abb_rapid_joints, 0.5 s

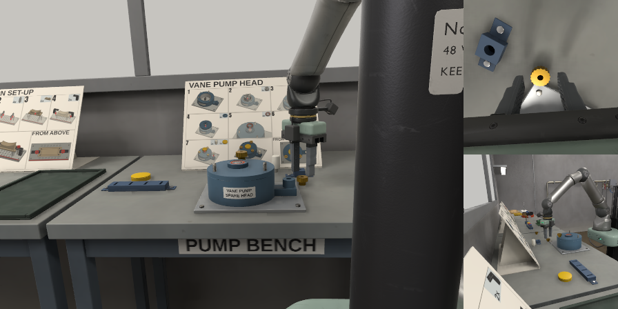R joints -11 35 1 93 -1 52 68, 584 120 42, 0 0 -100, -82 -57 0, 44. Torso joints 477. Camera -237 225 272, 97 9 -22, 8 -100 -4
MoveAbsJ [-11.4,35.1,1.4,92.8,-0.9,52.0,68.3], vmax, fine, tool0;
g_MoveTo 43.8;
Set_torso [476.6];

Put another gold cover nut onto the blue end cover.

MoveAbsJ [-11.5,36.2,1.4,93.3,-0.8,50.4,68.5], vmax, fine, tool0;
